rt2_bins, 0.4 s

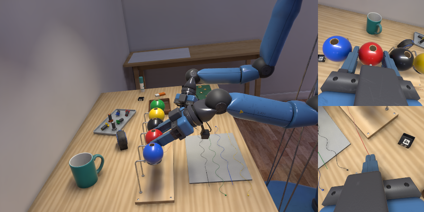R 580 -119 29, 40 60 -70, 83 -55 0, 0. L 679 208 162, 87 -5 -49, -6 -100 0, 59. Camera 641 879 591, 2 -90 -43, -99 3 -11

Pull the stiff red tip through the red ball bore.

0 128 129 127 128 128 128 204 128 128 128 128 128 128 55
